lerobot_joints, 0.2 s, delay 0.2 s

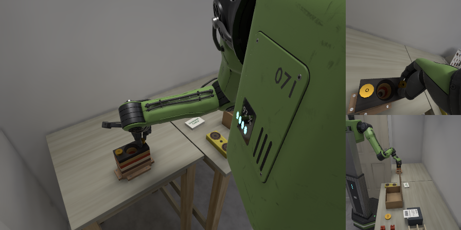R joints -18 36 111 -101 108, 294 -426 127, 1 2 -100, -15 -99 -2, 17, tips 15 33 124, 24 64 125, 6 65 124, -10 43 56. Torso joints 929. Base. Camera 212 136 686, -5 -78 -62, -100 8 -2
{"j1.pos": -18.1, "j2.pos": 36.0, "j3.pos": 111.2, "j4.pos": -101.0, "j5.pos": 107.6, "grip.pos": 18, "thumb_x.pos": 15.3, "thumb_y.pos": 32.6, "thumb_z.pos": 123.7, "index_x.pos": 23.7, "index_y.pos": 64.5, "index_z.pos": 124.8, "middle_x.pos": 6.3, "middle_y.pos": 65.4, "middle_z.pos": 124.4, "ring_x.pos": -10.0, "ring_y.pos": 42.9, "ring_z.pos": 55.7, "t1.pos": 929.3, "forward.pos": 0.0, "left.pos": 0.0, "turn_left.pos": 0.0}

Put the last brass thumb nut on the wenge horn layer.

{"j1.pos": -12.2, "j2.pos": 33.5, "j3.pos": 106.5, "j4.pos": -110.3, "j5.pos": 116.6, "grip.pos": 23, "thumb_x.pos": 14.9, "thumb_y.pos": 29.5, "thumb_z.pos": 123.9, "index_x.pos": 23.8, "index_y.pos": 67.5, "index_z.pos": 125.1, "middle_x.pos": 6.5, "middle_y.pos": 68.9, "middle_z.pos": 124.7, "ring_x.pos": -10.0, "ring_y.pos": 42.4, "ring_z.pos": 55.8, "t1.pos": 929.3, "forward.pos": 0.0, "left.pos": 0.0, "turn_left.pos": 0.0}
